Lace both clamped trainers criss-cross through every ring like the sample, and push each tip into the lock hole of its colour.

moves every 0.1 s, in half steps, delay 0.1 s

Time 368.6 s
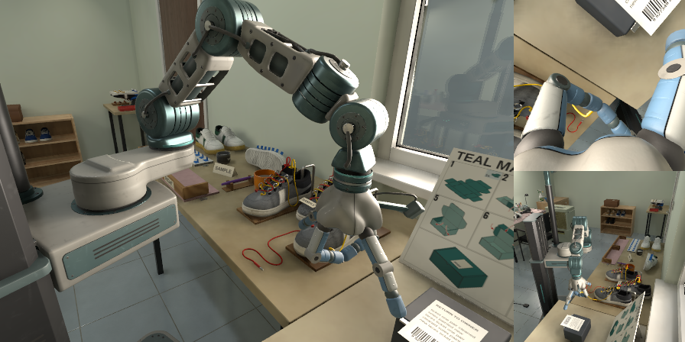C520 R533587358500600500409500459000t500493628i623500638m500508628r374500636e484484394

R476566552500492500500
R481564537500494500500
R488562526
R490558519
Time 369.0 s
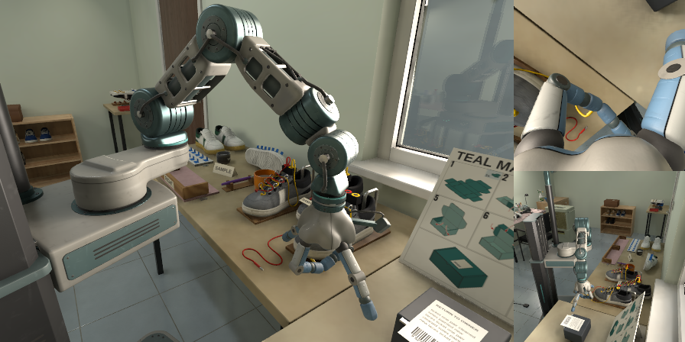C520 R528601369500600500412500453000t500493628i623500638m500508628r374500636e483487398

R495548512
R497538505
R498530501
R500522500
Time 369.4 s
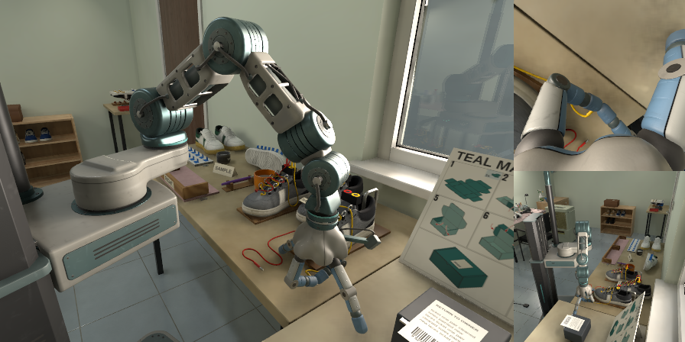C520 R527611371500600500412500453000t500493628i623500638m500508628r374500636e486492397

R500516500
R500510500
hold
Ri503500498
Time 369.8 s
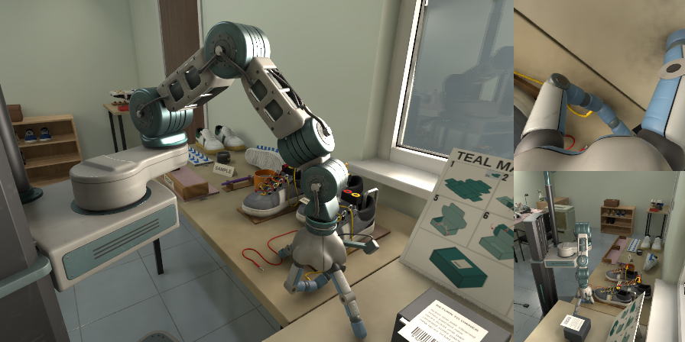C520 R527614371500600500412500453000t500493628i623500638m500508628r373500635e487494397

Rr502500502
Ri503500497r503500503
Ri500500499
Rt500491500i496500504m500508500r504500505
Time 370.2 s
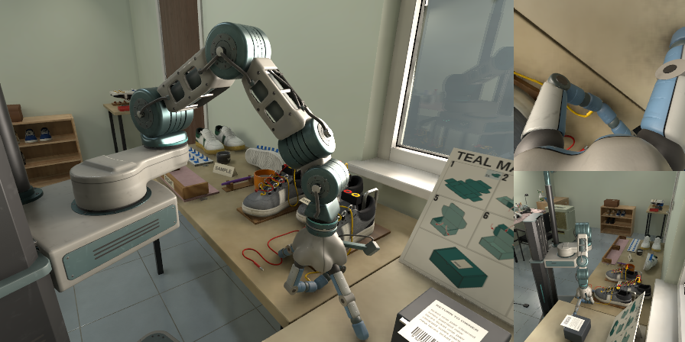C520 R527614371500600500412500453000t500493628i628500634m500508628r373500635e487494396

Ri498500502r505500505
Ri497500503m500508500r504500504
Ri496500504r505500505
Rr506500505
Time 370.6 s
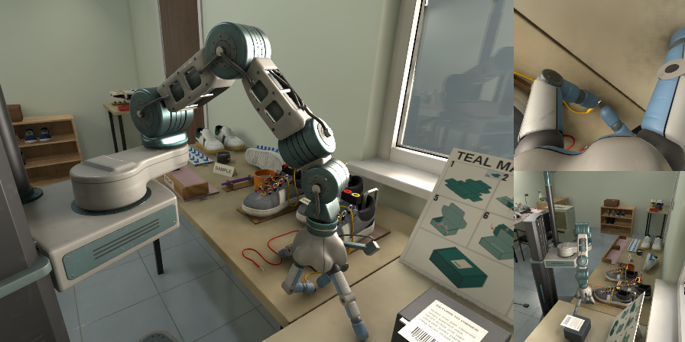C520 R527614371500600500412500453012t500484628i627500635m500515628r373500635e487494396

Rr506500506
R498502501i494500506
R500496500r507500507
R498484501i494500506r506500506
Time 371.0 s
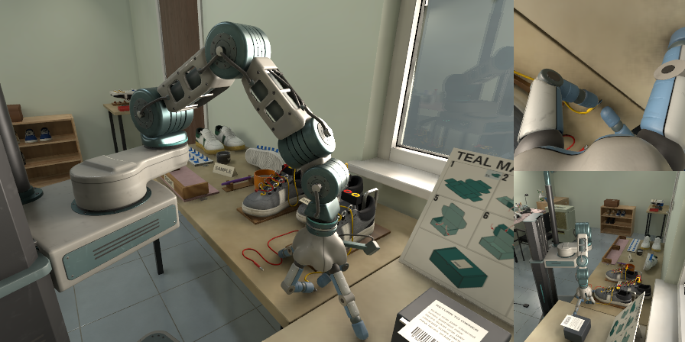C520 R527614371500600500412500453013t500484628i626500636m500516627r374500636e487494396

R498466501i494500505r506500506
R494454505i499500501r503500503
R480454514500498500500i502500498r498500498
R464460525500494500500i504500497r496500496
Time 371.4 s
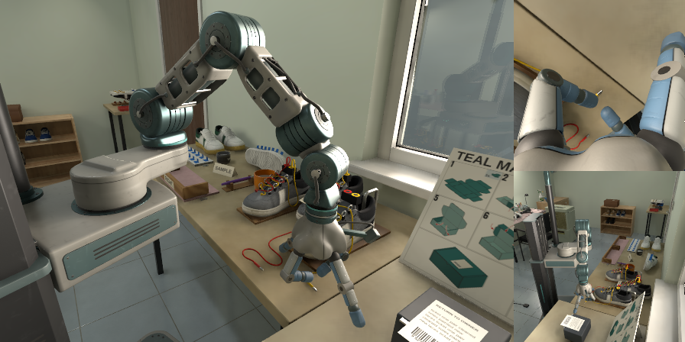C520 R526606372500600500412500453013t500484628i621500641m500516627r380500642e485490398

R441470539500492500500
R425480550498490501500
R415488558498488501500
R415492558501488502500
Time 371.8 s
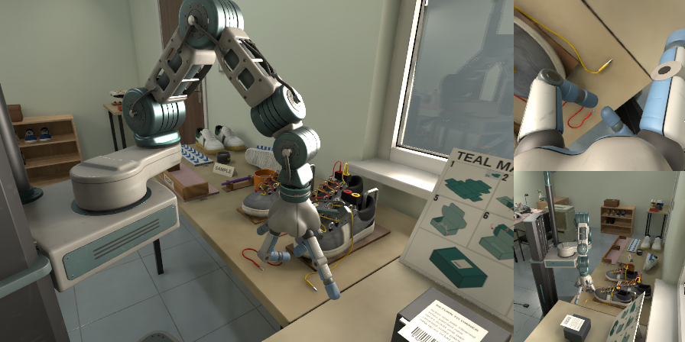C520 R513600381501600499415500447013t500484628i624500638m500516627r376500638e474481405

R420492554501488502500
R434494545501490502500
R455496533501492502500
R476498518
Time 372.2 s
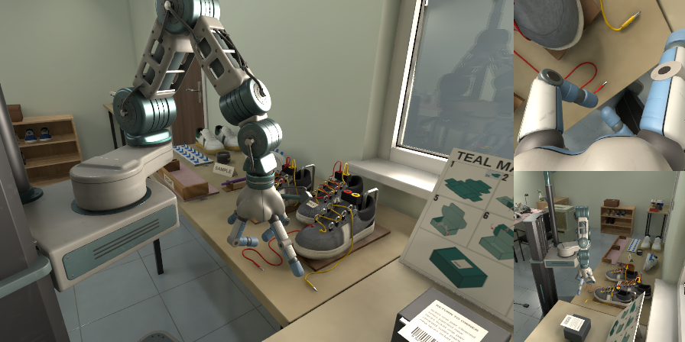C520 R497599391501600500420501440013t500484628i624500638m500516627r376500638e462475411

R490500506
Re491504502
hold
hold
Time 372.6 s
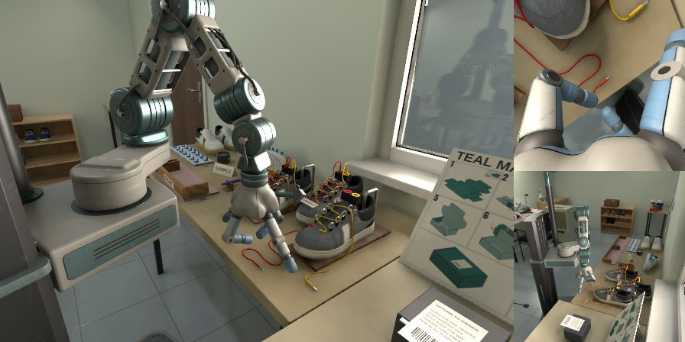C520 R495599393500600500420500440013t500484628i624500638m500516627r376500638e460474413

hold
hold
Ri502500498r498500498
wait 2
Ri502500498r498500498
hold
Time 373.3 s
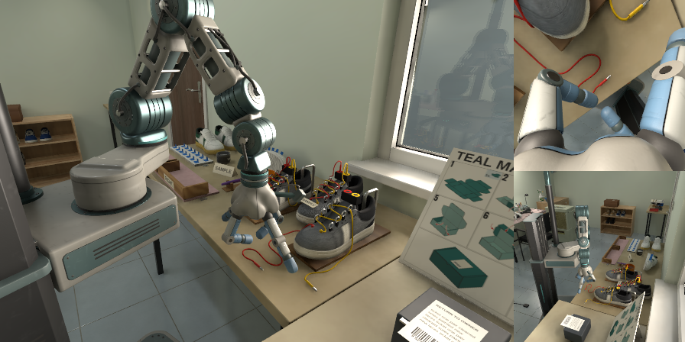C520 R495599393500600500420500440013t500484628i625500637m500516627r375500637e459474413

hold
Ri502500498r498500498
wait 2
R502516499i502500498r498500498
R500536497
R502556496
